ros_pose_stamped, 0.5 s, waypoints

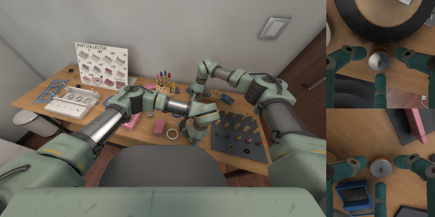R 621 -224 34, 0 0 -100, 9 100 0, 44, tips 0 -30 146, 26 15 146, -26 15 146. L 332 -158 31, 0 0 -100, 57 -82 0, 45, tips 0 30 146, 26 -15 146, -26 -15 146. Base. Head 0 52. Camera 102 -2 591, 61 0 -79, 0 -100 0
right_pose: {position: {x: 0.6205, y: -0.2239, z: 0.0340}, orientation: {x: -0.044, y: -0.999, z: 0.001, w: 0.002}}
right_gripper: {position: 0.0443}
right_thumb: {thumb_x: 0.0000, thumb_y: -0.0298, thumb_z: 0.1464}
right_index: {index_x: 0.0263, index_y: 0.0151, index_z: 0.1463}
right_middle: {middle_x: -0.0263, middle_y: 0.0151, middle_z: 0.1463}
left_pose: {position: {x: 0.3318, y: -0.1582, z: 0.0308}, orientation: {x: -0.954, y: -0.299, z: 0.000, w: 0.001}}
left_gripper: {position: 0.0446}
left_thumb: {thumb_x: 0.0000, thumb_y: 0.0299, thumb_z: 0.1463}
left_index: {index_x: 0.0265, index_y: -0.0153, index_z: 0.1464}
left_middle: {middle_x: -0.0263, middle_y: -0.0152, middle_z: 0.1464}
base: {forward: 0.0000, left: 0.0000, turn_left: 0.000}
head: {pan: -0.001, tilt: 0.905}

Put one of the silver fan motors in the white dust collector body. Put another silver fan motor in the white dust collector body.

right_pose: {position: {x: 0.6205, y: -0.2237, z: 0.0266}, orientation: {x: -0.044, y: -0.999, z: 0.001, w: 0.001}}
right_gripper: {position: 0.0134}
right_thumb: {thumb_x: 0.0000, thumb_y: -0.0125, thumb_z: 0.1418}
right_index: {index_x: 0.0079, index_y: 0.0049, index_z: 0.1403}
right_middle: {middle_x: -0.0080, middle_y: 0.0050, middle_z: 0.1403}
left_pose: {position: {x: 0.3315, y: -0.1582, z: 0.0248}, orientation: {x: -0.954, y: -0.299, z: 0.000, w: 0.000}}
left_gripper: {position: 0.0139}
left_thumb: {thumb_x: 0.0000, thumb_y: 0.0145, thumb_z: 0.1426}
left_index: {index_x: 0.0079, index_y: -0.0047, index_z: 0.1406}
left_middle: {middle_x: -0.0080, middle_y: -0.0051, middle_z: 0.1404}
